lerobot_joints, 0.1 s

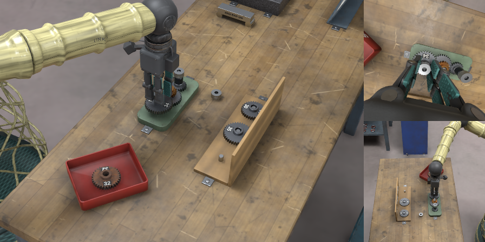R joints 114 18 73 92 -67 -81 -109, 739 80 88, 0 0 -100, 4 100 0, 25. Torso joints 517. Base. Camera 1270 -795 1042, -33 61 -72, 87 49 2
{"j1.pos": 114.0, "j2.pos": 18.3, "j3.pos": 73.2, "j4.pos": 92.2, "j5.pos": -67.3, "j6.pos": -81.1, "j7.pos": -108.8, "grip.pos": 22, "t1.pos": 517.1, "forward.pos": 0.0, "left.pos": 0.0, "turn_left.pos": 0.0}

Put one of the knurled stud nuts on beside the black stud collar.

{"j1.pos": 116.3, "j2.pos": 17.6, "j3.pos": 70.1, "j4.pos": 92.2, "j5.pos": -64.8, "j6.pos": -78.8, "j7.pos": -83.4, "grip.pos": 0, "t1.pos": 515.9, "forward.pos": 0.1, "left.pos": 0.0, "turn_left.pos": 0.0}
